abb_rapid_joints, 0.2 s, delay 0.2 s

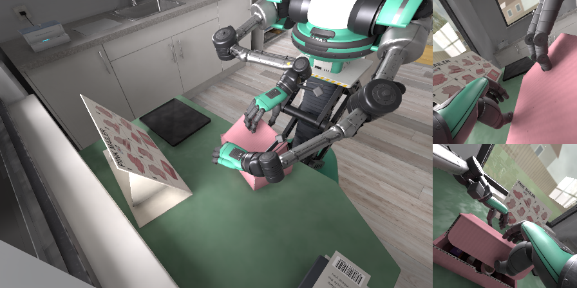R joints 80 15 -91 112 21 -109 104, 466 32 130, 25 -8 -96, 93 -27 27, 54, tips 15 14 125, 20 81 126, 4 84 125, -12 85 122, -27 82 110. L joints 70 16 -64 39 125 -66 -75, 606 7 65, -13 -45 -88, -22 88 -42, 30, tips 15 -24 124, 21 -69 126, 4 -69 126, -12 -69 122, -27 -72 109. Torso joints 228. Base. Camera 934 381 643, -43 -56 -71, -73 67 -9
T_ROB_R: MoveAbsJ [80.3,15.2,-91.5,111.8,21.4,-108.5,103.7], vmax, fine, tool0;
T_ROB_R: g_MoveTo 54.1;
T_ROB_R: Set_thumb [14.8,13.6,124.7];
T_ROB_R: Set_index [20.5,81.4,125.7];
T_ROB_R: Set_middle [3.7,84.1,125.4];
T_ROB_R: Set_ring [-12.1,85.5,121.7];
T_ROB_R: Set_little [-27.4,81.9,109.6];
T_ROB_L: MoveAbsJ [70.3,15.7,-63.9,39.2,124.5,-65.8,-75.5], vmax, fine, tool0;
T_ROB_L: g_MoveTo 29.7;
T_ROB_L: Set_thumb [14.6,-24.4,124.4];
T_ROB_L: Set_index [20.8,-68.8,125.8];
T_ROB_L: Set_middle [3.7,-69.3,125.6];
T_ROB_L: Set_ring [-12.0,-69.2,121.8];
T_ROB_L: Set_little [-27.2,-71.9,109.2];
Set_torso [228.3];
Set_base [0.0,0.0,0.0];

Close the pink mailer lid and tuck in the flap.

T_ROB_R: MoveAbsJ [80.3,14.2,-95.4,111.9,15.7,-109.7,106.0], vmax, fine, tool0;
T_ROB_R: g_MoveTo 33.1;
T_ROB_R: Set_thumb [15.0,20.9,123.9];
T_ROB_R: Set_index [20.5,76.2,125.0];
T_ROB_R: Set_middle [3.7,79.0,124.9];
T_ROB_R: Set_ring [-12.1,84.4,121.7];
T_ROB_R: Set_little [-27.3,77.6,109.3];
T_ROB_L: MoveAbsJ [70.4,15.6,-63.9,39.0,124.5,-65.8,-75.5], vmax, fine, tool0;
T_ROB_L: g_MoveTo 29.9;
T_ROB_L: Set_ring [-12.0,-68.5,121.7];
T_ROB_L: Set_little [-27.7,-71.4,109.1];
